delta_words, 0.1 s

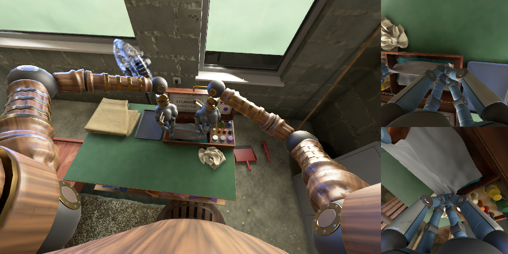R 76 753 447, -15 96 -22, 99 14 -7, 0, tips 0 -8 180, 10 0 181, 0 11 184, -10 2 183. L -117 752 459, 11 96 -26, -75 -9 -66, 0, tips 0 11 181, 11 4 184, -1 -7 182, -12 1 182. Camera 1708, 0 85 53, 100 0 0

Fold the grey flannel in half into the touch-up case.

R right 2 down 3 away 11 tipaway 1 cw 1 tipright 1t500527481i461500470m500454467r544498468 L right 1 down 3 away 10 tipaway 1t500470480i455496467m501544469r542499469
